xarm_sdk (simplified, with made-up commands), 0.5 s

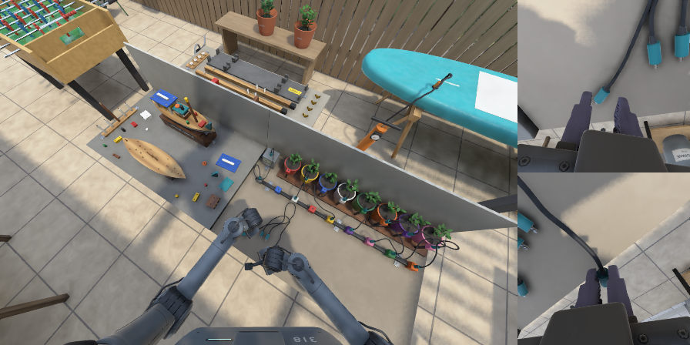R 172 -20 64, -8 18 -98, -91 -42 0, 13. L 307 59 63, -11 16 -98, -83 -56 0, 30. Base. Head 0 66. Camera 220 0 955, 41 0 -91, 0 -100 0
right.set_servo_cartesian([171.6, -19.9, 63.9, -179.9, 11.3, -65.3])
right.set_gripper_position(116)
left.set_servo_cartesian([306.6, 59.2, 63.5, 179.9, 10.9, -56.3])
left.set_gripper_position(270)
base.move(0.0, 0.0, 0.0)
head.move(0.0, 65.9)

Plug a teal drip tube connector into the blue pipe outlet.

right.set_servo_cartesian([171.9, -20.0, 63.9, -179.9, 11.3, -65.3])
right.set_gripper_position(0)
left.set_servo_cartesian([297.4, 67.5, 43.0, 180.6, 19.9, -65.3])
base.move(0.1, -0.2, 0.0)
